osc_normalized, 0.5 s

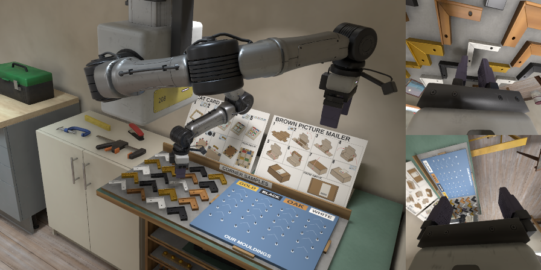R 584 -36 588, 0 0 -100, 0 -100 0, 94. L -18 212 76, 0 0 -100, 69 -72 0, 24. Base. Camera 732 -906 902, -46 78 -43, 84 53 7

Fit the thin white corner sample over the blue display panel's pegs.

[0.000, 0.000, 0.000, 0.000, 0.000, 0.000, -1.00, -0.084, -0.015, -0.064, 0.003, -0.001, 0.029, 0.48, 0.000, 0.000, 0.000]
